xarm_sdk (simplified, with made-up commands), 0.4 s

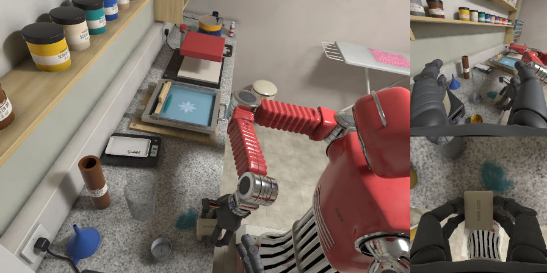R 503 108 34, 34 5 -94, 15 -99 0, 52, tips 18 -33 147, 18 35 147, -18 35 147, -18 -35 147. L 528 309 322, 62 -79 -7, -79 -62 0, 126, tips 18 74 147, 18 -74 147, -18 -74 147, -18 74 147. Camera 577 432 746, -2 -70 -72, -99 -11 13
right.set_servo_cartesian([503.3, 108.3, 33.9, -180.0, -20.0, 8.6])
right.set_gripper_position(350)
right.move_thumb(18.4, -33.5, 146.6)
right.move_index(18.4, 34.5, 146.6)
right.move_middle(-18.4, 34.9, 147.0)
right.move_ring(-18.4, -34.7, 146.7)
left.set_servo_cartesian([527.7, 308.5, 322.2, -177.8, -85.9, -54.1])
left.set_gripper_position(850)
left.move_thumb(18.4, 74.0, 146.6)
left.move_index(18.4, -74.1, 146.5)
left.move_middle(-18.4, -74.1, 146.5)
left.move_ring(-18.4, 74.1, 146.5)

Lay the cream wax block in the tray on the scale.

right.set_servo_cartesian([502.8, 108.5, 36.0, -179.9, -20.0, 8.6])
right.set_gripper_position(220)
right.move_thumb(18.4, -13.0, 141.2)
right.move_index(18.4, 6.8, 139.4)
right.move_middle(-18.4, 6.3, 139.0)
right.move_ring(-18.4, -6.4, 138.7)
left.set_servo_cartesian([527.6, 308.5, 322.2, -177.1, -86.0, -54.8])
